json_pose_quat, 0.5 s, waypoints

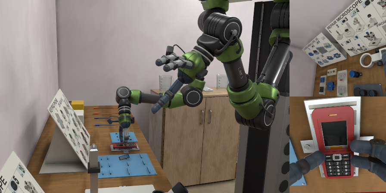R 506 -315 27, 1 2 -100, -26 -96 -2, 32, tips 0 -25 129, 12 24 131, -12 24 131. L 703 348 432, 90 24 -37, -19 -55 -81, 126, tips 0 75 145, 12 -74 147, -12 -74 147. Base. Camera 1049 942 557, -45 -87 -21, -89 45 3
{"right": {"position": [0.506, -0.315, 0.027], "rotation": [0.012, -0.991, 0.133, -0.002], "gripper": 0.032, "thumb": [0.000, -0.025, 0.129], "index": [0.012, 0.024, 0.131], "middle": [-0.012, 0.024, 0.131]}, "left": {"position": [0.703, 0.348, 0.432], "rotation": [0.346, -0.761, 0.326, -0.441], "gripper": 0.126, "thumb": [0.000, 0.075, 0.145], "index": [0.012, -0.074, 0.147], "middle": [-0.012, -0.074, 0.147]}, "base": [0.000, 0.000, 0.000]}

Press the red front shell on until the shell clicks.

{"right": {"position": [0.505, -0.315, 0.022], "gripper": 0.033, "thumb": [0.000, -0.026, 0.129], "middle": [-0.012, 0.025, 0.131]}, "left": {"rotation": [0.348, -0.759, 0.325, -0.444]}}
